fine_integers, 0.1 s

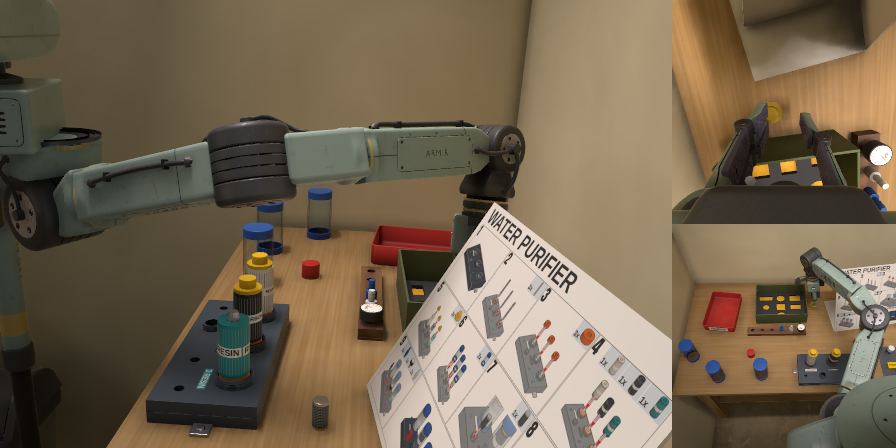R 811 -167 74, -10 -19 -98, -93 37 2, 41. Base. Camera 437 -935 459, 20 94 -29, 98 -20 4
81148,-16713,7438,16532,-24383,1503,4086,0,0,0

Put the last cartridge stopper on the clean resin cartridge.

82593,-16892,6038,15965,-24743,1726,4086,0,0,0
